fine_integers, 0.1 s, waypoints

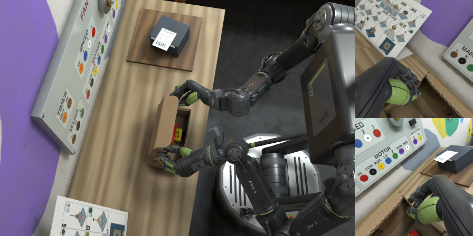R 486 -90 931, 82 28 -51, 33 -94 1, 4, tips 16 38 124, 21 58 127, 4 55 124, -13 52 121, -28 51 110. L 503 88 932, 73 -49 -48, -56 -83 0, 3, tips 15 -39 125, 21 -59 127, 4 -55 125, -13 -48 121, -28 -51 109. Base. Camera 461 416 1973, 1 -39 -92, -100 -3 1
48593,-8972,93059,-25606,-4369,-14660,350,1567,3779,12418,2149,5760,12721,428,5498,12394,-1274,5172,12074,-2795,5097,10955,50284,8764,93202,23642,-7243,13997,338,1511,-3854,12450,2073,-5898,12682,365,-5488,12544,-1261,-4843,12106,-2758,-5067,10915,0,0,0

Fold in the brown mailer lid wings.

48398,-8217,92658,-25506,-4543,-14546,118,1367,4280,12218,2033,4390,12243,429,5517,12404,-1277,5179,12073,-2795,5091,10956,50041,8148,92907,23438,-7446,13882,82,1213,-4753,12157,2038,-4814,12354,454,-5164,12349,-1240,-4829,12097,-2769,-5143,10914,7,-5,2
